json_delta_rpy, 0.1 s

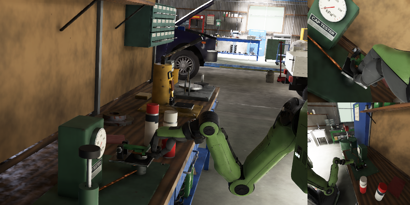R 519 -283 83, 37 -19 -91, 87 -26 41, 0, tips 15 40 124, 19 50 125, 4 46 124, -13 53 121. Camera 600 991 552, -5 -98 -22, -100 4 6

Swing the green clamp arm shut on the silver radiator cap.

{"arm": {"position": {"x": -0.1, "y": -0.1, "z": -2.1}}}
